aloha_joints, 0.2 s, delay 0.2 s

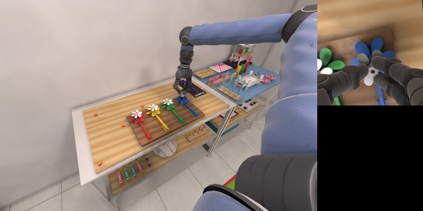R joints 120 61 -128 99 -77 12 -132, 728 -543 122, -1 0 -100, -23 -97 0, 5, tips 0 -14 177, 15 11 178, -15 16 178. Torso joints 632. Base. Head -28 41. Camera 130 -47 659, 66 -35 -66, -47 -89 0
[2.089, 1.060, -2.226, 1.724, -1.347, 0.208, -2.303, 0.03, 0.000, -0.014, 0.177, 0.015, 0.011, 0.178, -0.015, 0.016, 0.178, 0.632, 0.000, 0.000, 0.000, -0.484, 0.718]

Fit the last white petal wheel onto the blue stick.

[2.073, 1.062, -2.227, 1.723, -1.332, 0.198, -2.302, 0.00, 0.000, -0.010, 0.175, 0.015, 0.009, 0.178, -0.015, 0.013, 0.177, 0.632, 0.000, 0.000, 0.000, -0.483, 0.718]
